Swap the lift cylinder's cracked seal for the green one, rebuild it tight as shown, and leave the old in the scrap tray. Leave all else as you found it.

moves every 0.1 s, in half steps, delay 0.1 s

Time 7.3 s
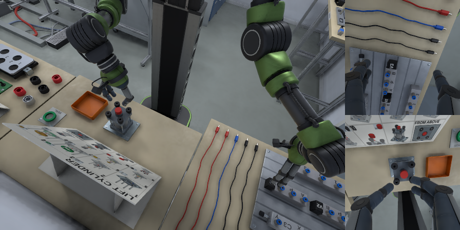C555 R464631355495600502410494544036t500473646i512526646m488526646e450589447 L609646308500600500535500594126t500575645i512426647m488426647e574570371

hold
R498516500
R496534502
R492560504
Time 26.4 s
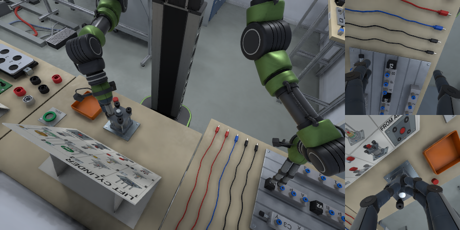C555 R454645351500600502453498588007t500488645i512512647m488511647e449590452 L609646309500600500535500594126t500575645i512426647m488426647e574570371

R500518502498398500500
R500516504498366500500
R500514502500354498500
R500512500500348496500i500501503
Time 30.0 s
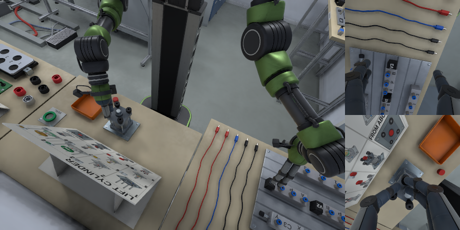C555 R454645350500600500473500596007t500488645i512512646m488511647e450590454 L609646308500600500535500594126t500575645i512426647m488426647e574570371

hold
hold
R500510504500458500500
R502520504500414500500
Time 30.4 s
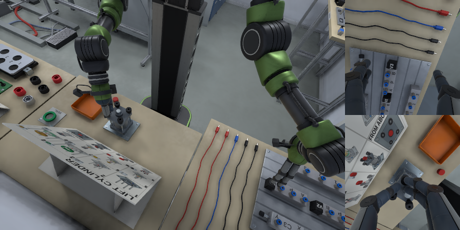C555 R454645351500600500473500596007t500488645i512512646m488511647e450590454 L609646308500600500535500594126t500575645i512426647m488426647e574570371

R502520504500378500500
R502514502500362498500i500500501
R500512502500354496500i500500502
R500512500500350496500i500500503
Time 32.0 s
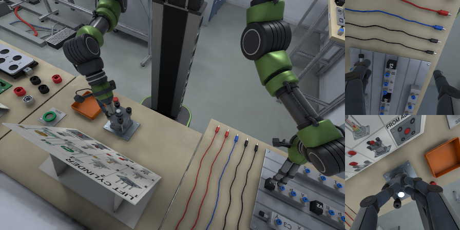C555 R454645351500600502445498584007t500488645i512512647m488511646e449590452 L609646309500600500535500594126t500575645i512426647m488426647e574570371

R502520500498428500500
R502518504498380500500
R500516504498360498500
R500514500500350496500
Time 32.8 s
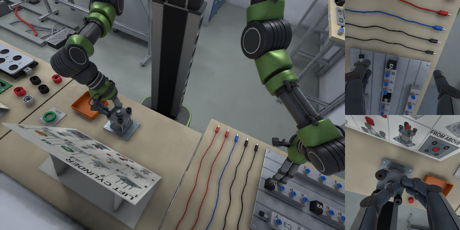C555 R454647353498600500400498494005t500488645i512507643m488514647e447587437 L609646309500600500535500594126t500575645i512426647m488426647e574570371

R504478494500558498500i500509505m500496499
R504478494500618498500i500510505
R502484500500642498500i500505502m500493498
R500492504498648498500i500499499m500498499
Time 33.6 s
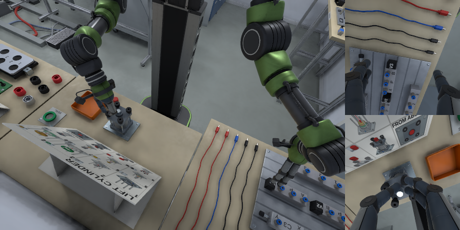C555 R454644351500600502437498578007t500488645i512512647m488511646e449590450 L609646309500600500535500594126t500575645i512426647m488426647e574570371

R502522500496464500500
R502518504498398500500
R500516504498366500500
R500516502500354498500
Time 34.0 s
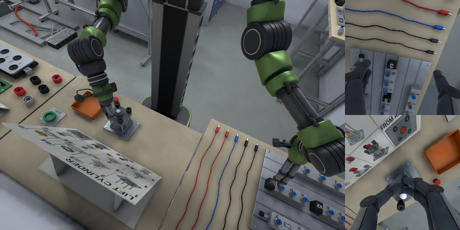C555 R455646351499600501439499579006t500488645i512512645m488510646e449590451 L609646309500600500535500594126t500575645i512426647m488426647e574570371

R500514500500348496500i500500502m500502501
R500512500500348496500i500501503
R500512498500350496500i500502504m500503502
R500500496502414496500m500505502
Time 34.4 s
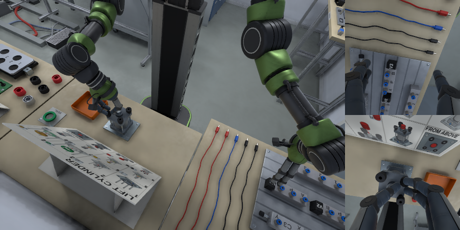C555 R454647353498600500400498505004t500488645i512510644m488508645e447587439 L609646309500600500535500594126t500575645i512426647m488426647e574570370

R502484494502504496500i500503505m500507503
R510482488500580496500i500504504m500507503
R520484484498618498500i500505503m500505502
R536490484498628498500i500501500
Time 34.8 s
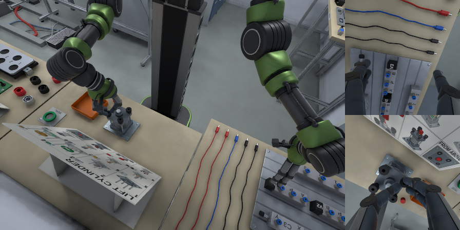C555 R454645351499600500401499487009t500488645i512511648m488516648e447586435 L609646308500600500535500594126t500575645i512426647m488426647e574570371

R550494479498632498500i500499498m500497499 L500496508
R552496477498632500500m500496498
R546500477498632500500
R530512482496600498500
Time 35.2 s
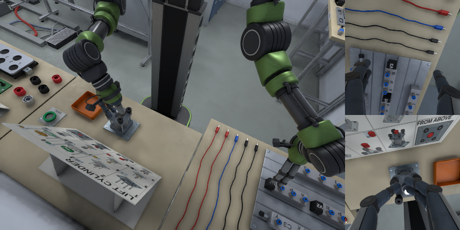C555 R462644348499600502420498560008t500488645i512511647m488514647e449589444 L609646309500600500535500594126t500575645i512426647m488426647e574571371

R516524490494556498500m500499500
R506530498496490500500
R502526504498432500500
R500522506500386500500
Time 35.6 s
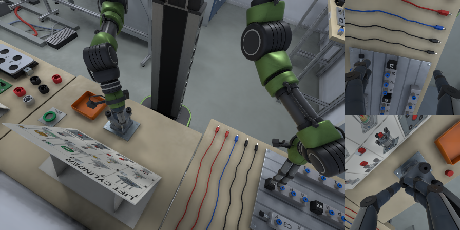C555 R466647345500600500450500587007t500488645i512511646m488512646e451589447 L609646308500600500535500594126t500575645i512426647m488426647e573570371

R500522506500362500500
R500520502500352498500i500501502
R502518502500348496500t500502499i500502502m500503502
R502516504502348496500t500505498i500500501m500500501
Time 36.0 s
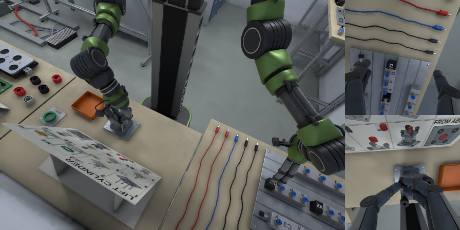C555 R466647346498600500405498532004t500487645i512510644m488508644e450587437 L609646309500600500535500594126t500575645i512426647m488426647e574570371

R500514504502348496500
R504502504502400496500
R506486502502494496500
R508480500500580498500t500504499
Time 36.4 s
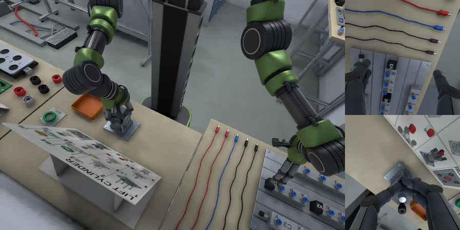C555 R465647346499600500412499452001t500490644i512509644m488508644e450581424 L609646309500600500535500594126t500575645i512426647m488426647e574570371

R504480500500630498500i500499500m500499500
R502486504498646498500t500495502i500502502m500503502
R500492504498650498500
R500498502498648498500i500502501m500503501
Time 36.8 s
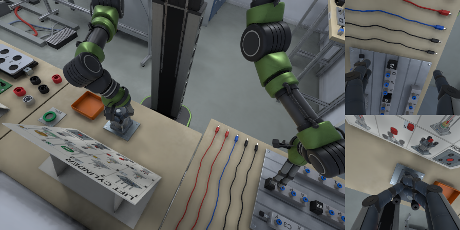C555 R466645345499600501400499510000t500492644i512510646m488508645e450586434 L609646308500600500535500594126t500575645i512426647m488426647e573571371

R498506500498646500500
R500508498496622500500
R500506496494576500500
R500500498
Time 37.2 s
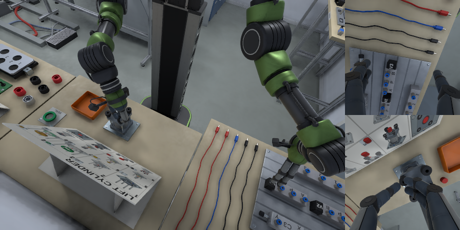C555 R466646346500600502441498581007t500487645i512511647m488511646e451589445 L609646308500600500535500594126t500575645i512426647m488426647e574570371

R498500502498510500500
hold
hold
R500510504500454502500
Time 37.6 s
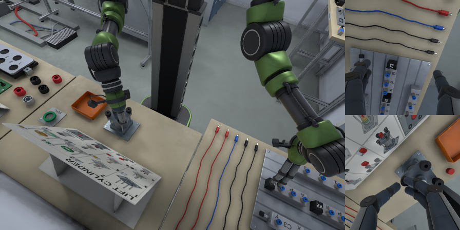C555 R466646345500600500454500589007t500487645i512511647m488511646e451589447 L609646308500600500535500594126t500575645i512426647m488426647e573570371

R500520506500410502500
R500520504500372500500
R500518504500358498500
R500516502500350496500m500502502
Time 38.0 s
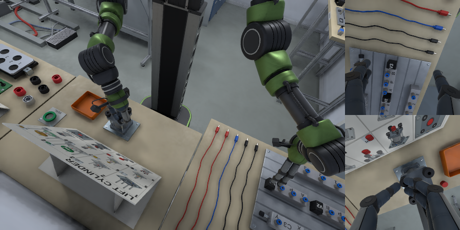C555 R466647346498600500423499564006t500487645i512511645m488510645e450588443 L609646309500600500535500594126t500575645i512426647m488426647e573570371

R500516500500348496500i500501502m500503502
R500514500502348496500i500502503m500504503
R500512500502356496500
R504498500502428496500i500504504m500505504
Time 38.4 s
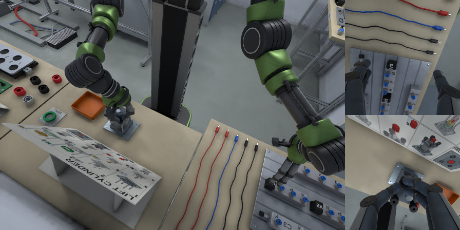C555 R466647346499600499402498481004t500487645i512509644m488509644e450584429 L609646309500600500535500594126t500575645i512426647m488426647e573570371

R508484498502524498500i500506504m500506504
R508480500500602498500i500507504m500507504
R504484502500638500500i500503500
R500488506498648498500i500499499m500500499
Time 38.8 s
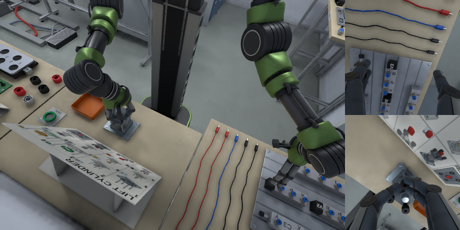C555 R467646345499600500404499472008t500487645i512513648m488513648e450583427 L609646308500600501535500594126t500575645i512426647m488426647e574570371

R498494504498650498500i500498498m500497498
R498502502498648498500
R498508498498644498500
R500516498496578498500
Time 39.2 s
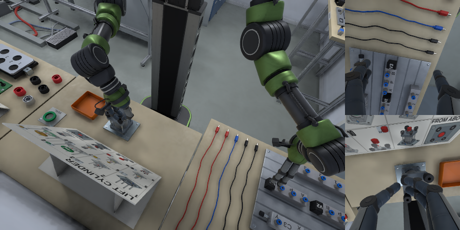C555 R467645346499600501417499556007t500487645i512512647m488512647e450588441 L609646309500600500535500594126t500575645i512426647m488426647e573571371

R502522500496488500500
R500520504498410500500
R500516506498370500500
R498514502498354498500i500501502
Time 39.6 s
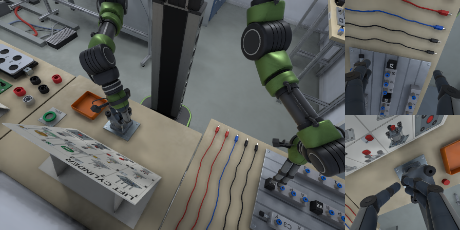C555 R467647345499600501426499568006t500487645i512511645m488511647e451588443 L609646308500600500535500594126t500575645i512426647m488426647e573570371

R498512500500350498500
R500510498500348498500
R500510496502348498500i500504504
R502500494502400496500
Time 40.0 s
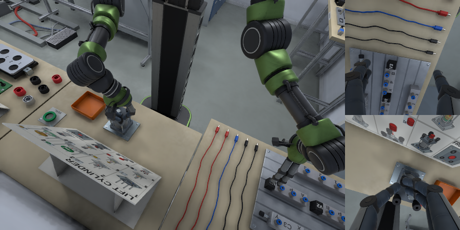C555 R467647347498600500401498489005t500487645i512508644m488511646e450584430 L609645309500600500535500594126t500575645i512426647m488426647e573570371

R506484492502494496500i500508506
R506478492500580498500i500511506
R504480496498628498500i500511505
R502486504498646498500i500502500m500496498
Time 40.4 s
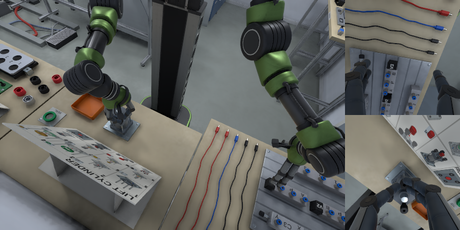C555 R467646345499600500406499467009t500487645i512512648m488515648e450583426 L609646308500600501535500594126t500575645i512426647m488426647e574570371

R500492508498650498500i500497498m500499499
R498498506498650498500
R498506502498646498500
R498514496496602500500i500499499
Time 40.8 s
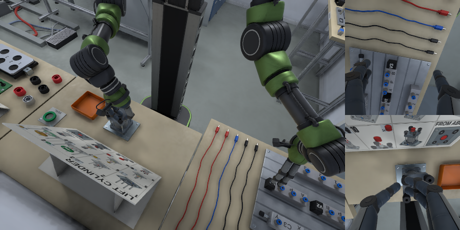C555 R467645346499600501414499551008t500487645i512513648m488511646e450588440 L609646309500600500535500594126t500575645i512426647m488426647e573571371

R500520498496514500500
R500522500498432500500
R500516504498380500500
R500514504498358498500i500500501m500500501
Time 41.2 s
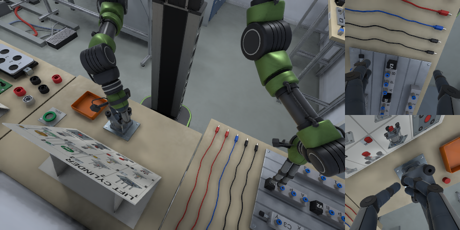C555 R467647345499600501430499571007t500487645i512512646m488511646e451588444 L609646308500600500535500594126t500575645i512426647m488426647e574570371

R498514502500350498500
R498514500500348498500m500502502
R500512500502348498500i500501502
R500506500502376496500i500502503m500506503
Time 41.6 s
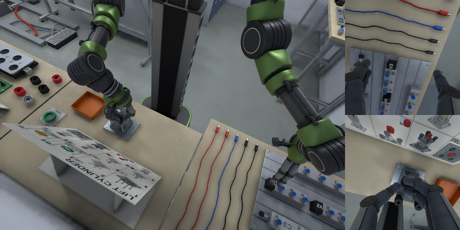C555 R467647346498600500400498495004t500487645i512510645m488507645e450585431 L609646309500600500535500594126t500575645i512426647m488426647e574570371

R502492500502464496500i500504504m500508504
R504480500500556496500i500505504m500509504
R502480502500620498500i500503501m500508504
R500484504500642498500i500500499m500503501
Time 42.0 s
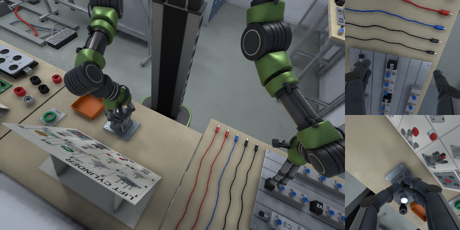C555 R467646345499600500408499462007t500487645i512512648m488512647e450582425 L609646308500600501535500594126t500575645i512426647m488426647e574570371

R498492506500648498500m500498499
R498498504498650498500i500499499m500497498
R498504500498648500500
R500510498496624500500
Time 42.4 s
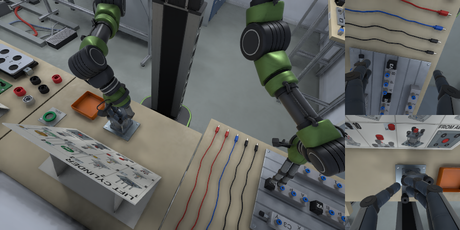C555 R467645346499600501411499545008t500487645i512512647m488513647e450587439 L609646309500600500535500594126t500575645i512426647m488426647e573571371

R500518498496542500500
R500524502496454500500
R498518504498390500500
R498514504498362500500
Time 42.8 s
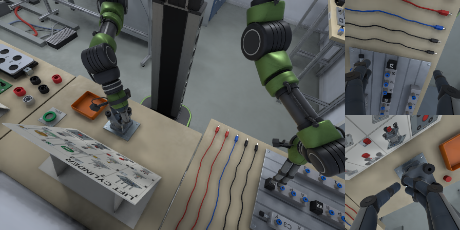C555 R467647345500600501434499575007t500487645i512511646m488512646e451589445 L609646308500600500535500594126t500575645i512426647m488426647e574570371

R500512502500350498500i500502502
R500510500500346498500i500503503
R500510498502346498500i500504504m500499500
R500508496502358496500
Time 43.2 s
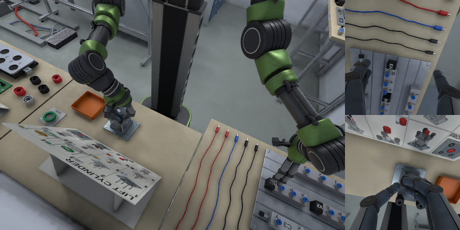C555 R467647347498600500400498502006t500487645i512509644m488512646e450585433 L609646309500600500535500594126t500575645i512426647m488426647e573570371

R504494494502436496500i500507505
R506480494500532496500i500510506m500498500
R506476494500606498500i500512506
R504482500500638498500m500494498
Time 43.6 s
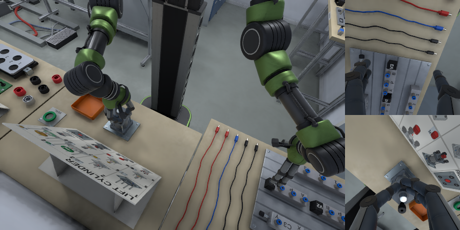C555 R467646346499600500409499458008t500487645i512509646m488516648e450582425 L609646308500600500535500594126t500575645i512426647m488426647e573570371

R500490506498648498500i500499499m500497499
R498496506498650498500i500496498m500499500
R496502502498648500500i500496498m500501500
R498508498498642500500
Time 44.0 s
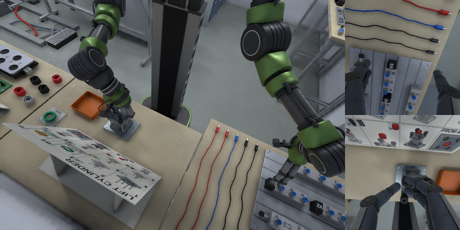C555 R467644345499600501408499540008t500487645i512514648m488511647e450587439 L609646308500600500535500594126t500575645i512426647m488426647e574571371

R500508496496604500500i500499499
R502504498494558500500
hold
hold
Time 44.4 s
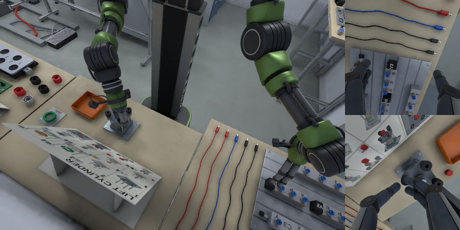C555 R467646345500600501452500588007t500487645i512511647m488511646e451589446 L609646308500600500535500594126t500575645i512426647m488426647e574570371

hold
R498498504500500500500
R498502504500484500500
R498512504502442500500
